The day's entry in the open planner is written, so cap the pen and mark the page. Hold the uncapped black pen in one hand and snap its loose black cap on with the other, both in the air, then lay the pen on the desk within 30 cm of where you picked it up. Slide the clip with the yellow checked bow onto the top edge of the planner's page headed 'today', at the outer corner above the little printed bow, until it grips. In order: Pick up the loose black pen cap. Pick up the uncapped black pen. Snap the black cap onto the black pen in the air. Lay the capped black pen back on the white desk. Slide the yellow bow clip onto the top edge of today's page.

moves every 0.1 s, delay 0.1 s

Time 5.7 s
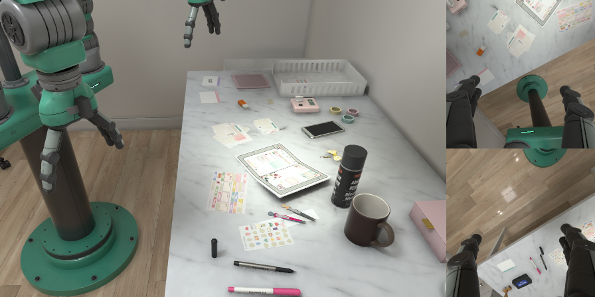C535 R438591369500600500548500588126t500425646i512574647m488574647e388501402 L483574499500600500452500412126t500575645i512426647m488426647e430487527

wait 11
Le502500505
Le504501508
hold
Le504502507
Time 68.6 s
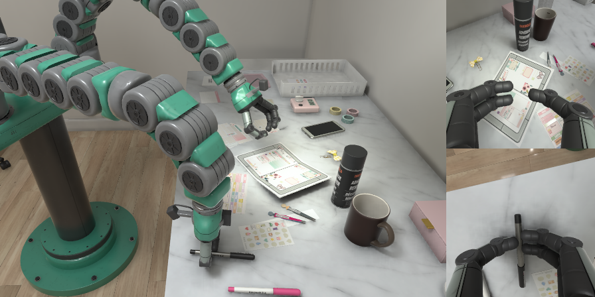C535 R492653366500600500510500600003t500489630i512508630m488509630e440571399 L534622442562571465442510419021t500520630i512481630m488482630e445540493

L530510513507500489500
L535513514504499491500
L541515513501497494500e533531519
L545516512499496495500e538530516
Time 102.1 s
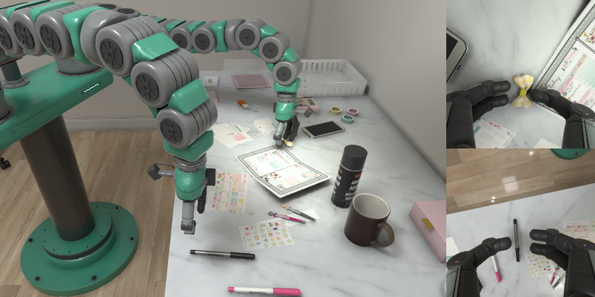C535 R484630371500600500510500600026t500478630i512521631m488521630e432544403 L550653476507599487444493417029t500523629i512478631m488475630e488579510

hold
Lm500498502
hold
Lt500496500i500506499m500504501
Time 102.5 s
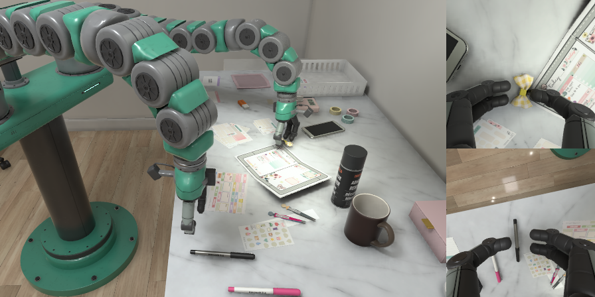C535 R484630371500600500510500600026t500478630i512521631m488521630e432544403 L550653476507599487444493417029t500523629i512478631m488475630e488579510

L501501500
Lm500505500
Lt500498500i500505500m500505500
Lt500498500i500505500m500505500
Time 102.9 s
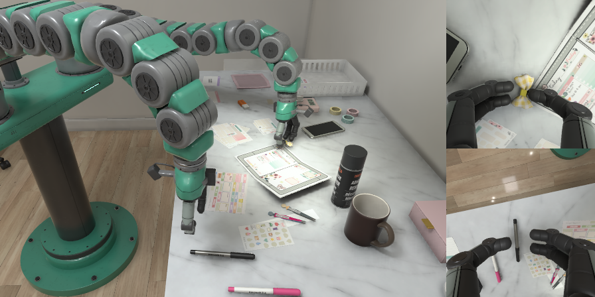C535 R484630371500600500510500600026t500478630i512521631m488521630e432544403 L550653476507599487444493417021t500519629i512483630m488479630e488581510

Lt500498500m500505500
Lt500497500i500505500m500505500
Lt500501500i500500501m500500501
Lt500499499i500501499m500501499
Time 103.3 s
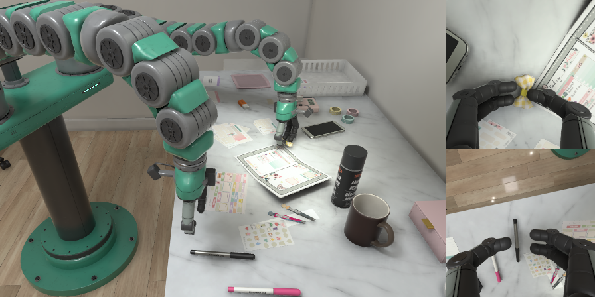C535 R484630371500600500510500600026t500478630i512521631m488521630e432544403 L550653476507599487444493417015t500518630i512487631m488484631e488580510

Lt500498498i500502498
hold
Lt500497499i500503499m500502499
Lt500498500i500502500m500502500
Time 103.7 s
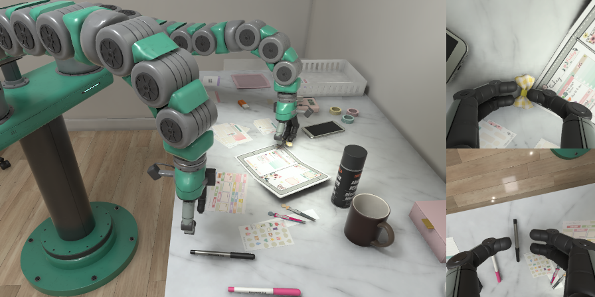C535 R484630371500600500510500600026t500478630i512521631m488521630e432544403 L550653476507599487444493417014t500517629i512488629m488484630e488581510

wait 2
Lt500498499
Lm500502499
hold
Lt500497499i500501500
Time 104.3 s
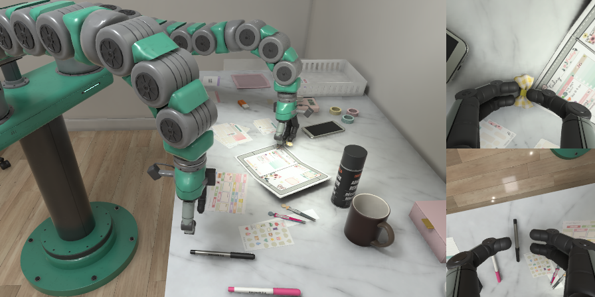C535 R484630371500600500510500600026t500478630i512521631m488521630e432544403 L550653476507599487444493417013t500517629i512489629m488485630e488580510

L500499500
L500497500
L501497500500502499500m500502500
L501498500501505498500m500502500
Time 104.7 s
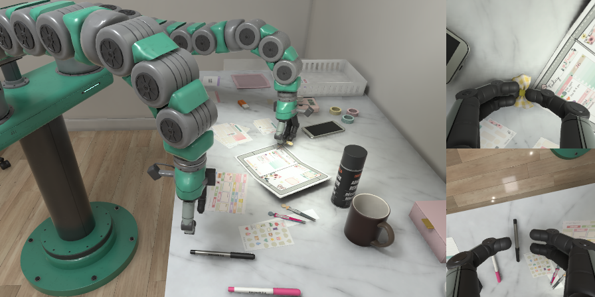C535 R484630371500600500510500600026t500478630i512521631m488521630e432544403 L550653476507599487443493418010t500515629i512490629m488486630e488579510

L501498500502508497500i500501500
L501499500503511496500
L502499500503512495500t500499500i500502500m500501500
L503498499503512494500t500499501i500501501m500501501
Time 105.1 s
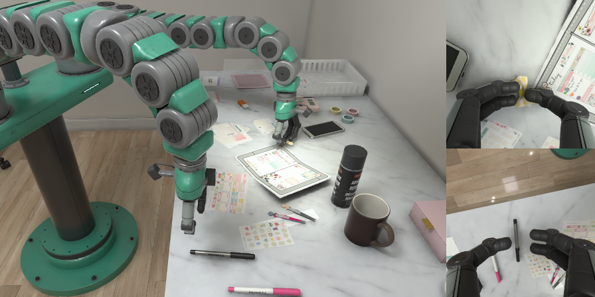C535 R484630371500600500510500600026t500478630i512521631m488521630e432544402 L551652476511599489431500427008t500514628i512491629m488487630e487574510

L501500500502508497500t500496501i500503501m500504501
Lt500496501i500504501
Lt500495500m500505500
L500500500t500501500i500497500m500499500
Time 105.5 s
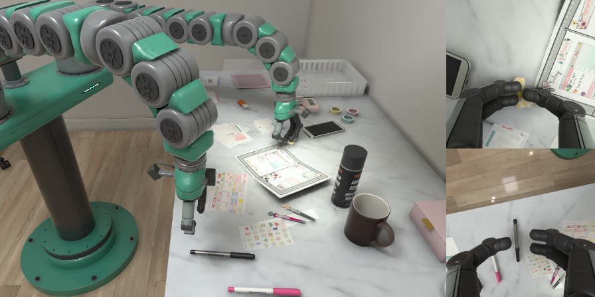C535 R484630371500600500510500600026t500478630i512521631m488521630e432544403 L552652476513599490426503432002t500511630i512494631m488490631e486572509

L500500500t500508500i500489500m500493499
L500499500t500515500i500484500m500486498
L500498500500499500500t500512500i500487500m500488499
L500498500500498501500t500506500m500493500
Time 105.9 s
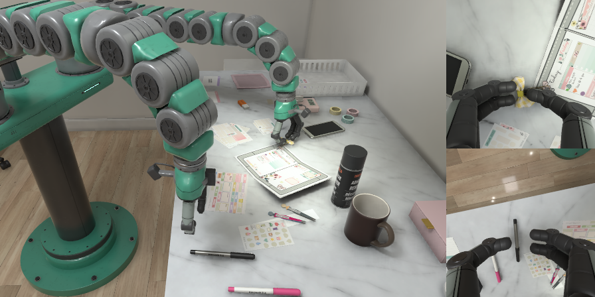C535 R484630371500600500510500600026t500478630i512521631m488521630e432544403 L551651476513599490427503432025t500522630i512482631m488480630e486571509

L500499500499497501500m500498501
L500500501499495501500
L499501501499493502500
L499500500499491503500
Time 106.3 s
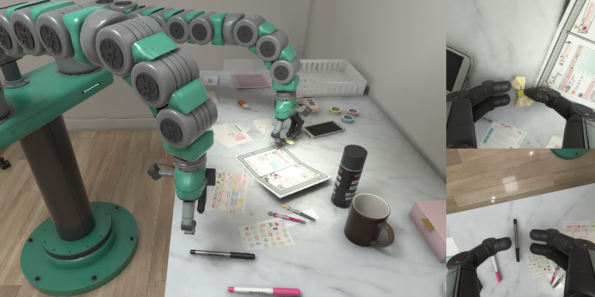C535 R484630371500600500510500600026t500478630i512521631m488521630e432544403 L551651476512599490431501428028t500524630i512478630m488477631e486572509

L499500501499490503500
L500502502498490503500
L500501501498490503500
L499500500498490503500
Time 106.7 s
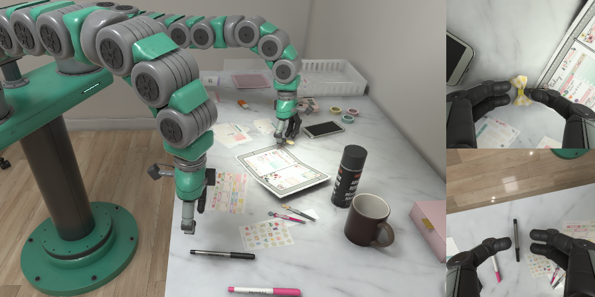C535 R484630371500600500510500600026t500478630i512521631m488521630e432544403 L551651477509599489444496417028t500524630i512478630m488477631e487577510

L499500501499491503500
L500500502499492502500e504518506
L498502502499494502500
L499499500499495501500
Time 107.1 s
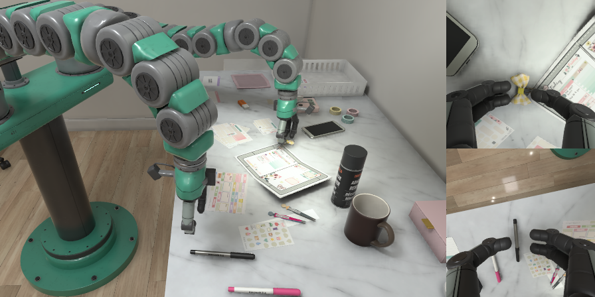C535 R484630371500600500510500600026t500478630i512521631m488521630e432544403 L551651477507599488454493412028t500523630i512478630m488478631e488582511

R500500500 Le500489499
L500501501500499501500e500485499
hold
hold
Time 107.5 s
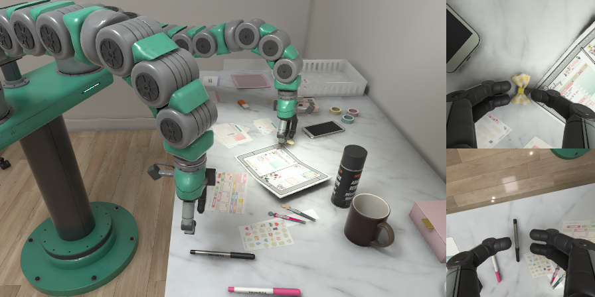C535 R484630371500600500510500600026t500478630i512521631m488521630e432544403 L550652477506599488457491410028t500523630i512478630m488478631e488582511

hold
hold
L500502500
L500504501501500500500
L500503501
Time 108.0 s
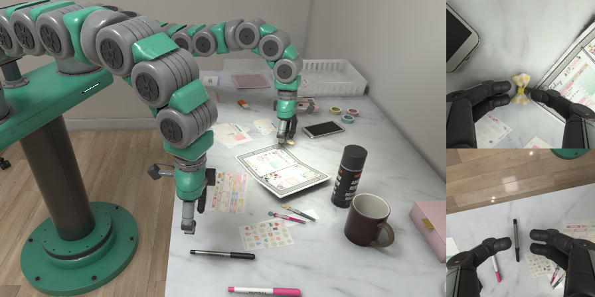C535 R484630371500600500510500600026t500478630i512521631m488521630e432544403 L550653477506599488457492410028t500523630i512478630m488478631e488582511

L500502500e499496499
L501502500
L500502500e500497500
hold
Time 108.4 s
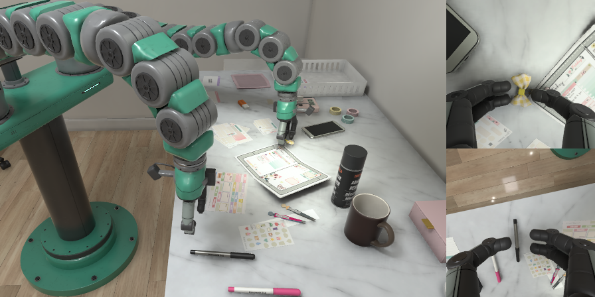C535 R484630371500600500510500600026t500478630i512521631m488521630e432544403 L551653477507599488457492410028t500523630i512478630m488478630e488582511

hold
hold
hold
hold
L500502500t500496500i500503500m500503500
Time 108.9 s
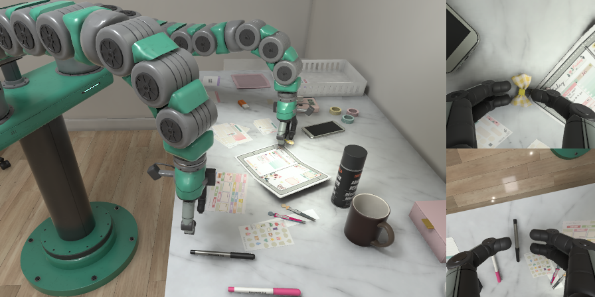C535 R484630371500600500510500600026t500478630i512521631m488521630e432544403 L551653477507599488457492410028t500523630i512478630m488478630e488581511

Lt500494500i500505500m500505500
L500502500t500494500
Li500505500m500504501
Li500505500m500499501
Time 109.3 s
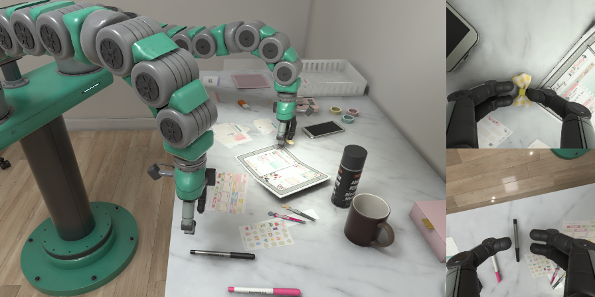C535 R484630371500600500510500600026t500478630i512521631m488521630e432544403 L550654478506599489457492410019t500518629i512482631m488482629e488583511

Lt500498500i500499500m500498501
Lt500501499i500501499m500500501
Lt500500499i500502499m500502500
hold
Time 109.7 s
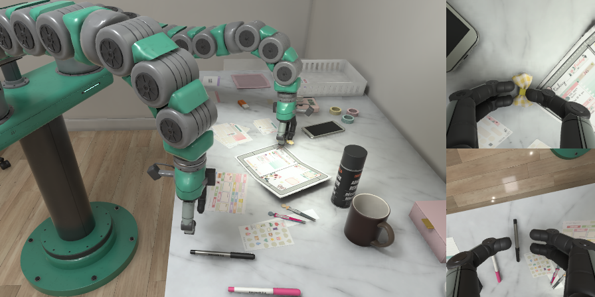C535 R484630371500600500510500600026t500478630i512521631m488521630e432544402 L550654478506599489457492410017t500517629i512484630m488482629e488583511

Lt500499499i500503499m500503500
hold
Lt500498500
L501499499e500507500
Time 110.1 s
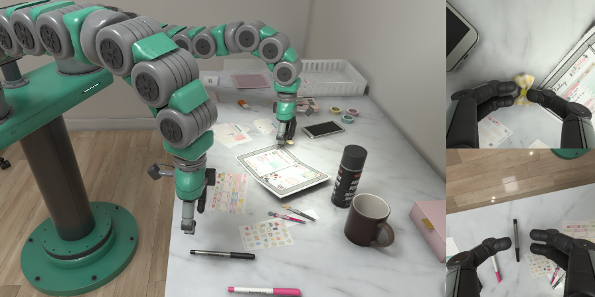C535 R484630371500600500510500600026t500478630i512521631m488521630e432544403 L550654478506599489457493410015t500517628i512486630m488484629e488583511

Le500507500
Li500502499m500502500
Lt500498499
hold
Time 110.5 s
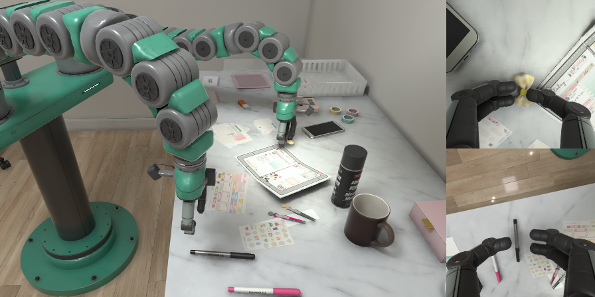C535 R484630371500600500510500600026t500478630i512521631m488521630e432544402 L550653477506599488457492410015t500517629i512486630m488484630e488585511

Lm500503499
hold
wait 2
L500498500
L500496500e499489499
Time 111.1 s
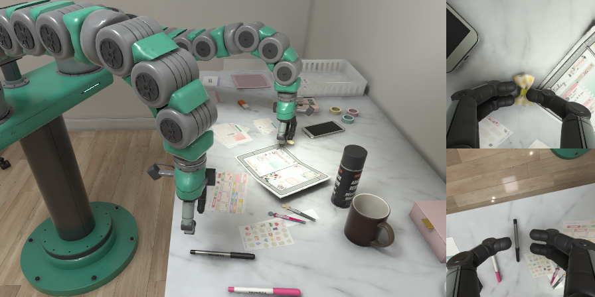C535 R484630371500600500510500600026t500478630i512521631m488521630e432544402 L550653477506599488457492410014t500516629i512486630m488484630e488584511

L500496499501502499500
L501495499501504498500e498497496
L501498499502508498500e499498498
L502499499502512497500e499494498
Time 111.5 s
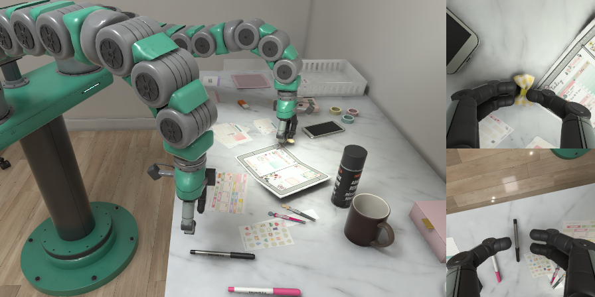C535 R484630371500600500510500600026t500478630i512521631m488521630e432544403 L551652477507599490451495413014t500516629i512486630m488484630e488581510

L503498497503515496500e499496497
R500500500 L502501498504517496500e498495495
L501501498503517496500e497487496
L501500498503516496500
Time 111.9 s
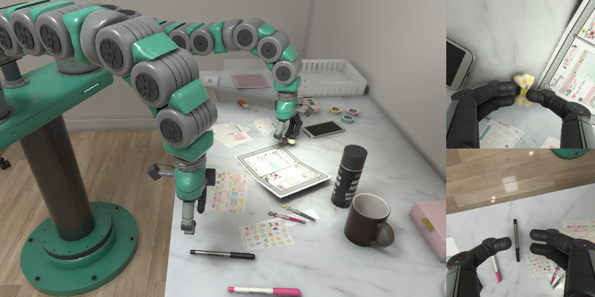C535 R484631371500600500510500599026t500478630i512521631m488521630e432544402 L552652476510599492433501425014t500516629i512486630m488484630e487580508

L502498498503513496500
L501499500502510498500
hold
L501499499500502499500
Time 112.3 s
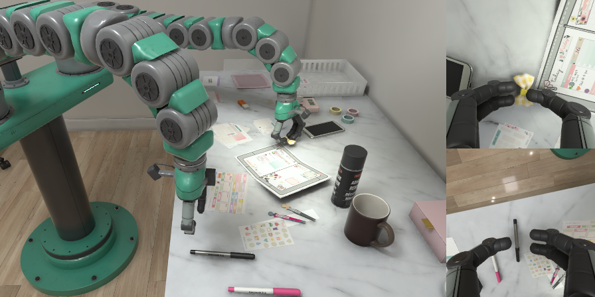C535 R484630371500600500510500600026t500478630i512521631m488521630e432544402 L552652476513599493421506438014t500516629i512486630m488484630e486575508

hold
hold
L499501500
hold
